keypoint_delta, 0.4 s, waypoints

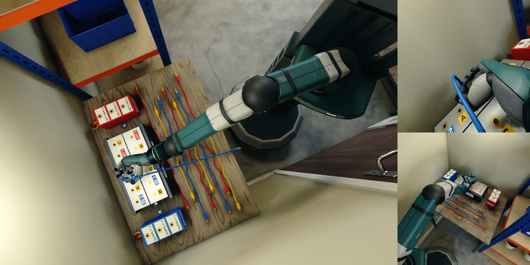R -284 887 -74, -42 29 -86, -89 4 45, 1, tips 19 35 105, 18 57 108, 6 45 62. Base. Camera 1032, -1 99 12, 100 1 0

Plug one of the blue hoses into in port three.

R502512501493498503501495499t504524484i506477482m500500500
